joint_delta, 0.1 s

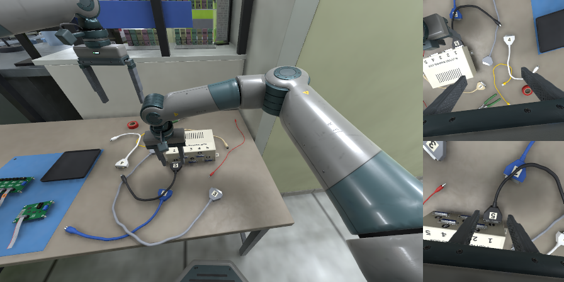R joints 99 -5 -98 95 -88 81 -89, 507 167 878, 10 1 -99, -14 99 0, 64. L joints 125 45 -109 88 114 -98 40, 619 337 1098, 0 0 -100, 0 100 0, 128. Torso joints 607. Base. Camera 139 4 1338, 73 1 -68, 2 -100 0

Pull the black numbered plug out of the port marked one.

R485497488485487491490500 B500500500
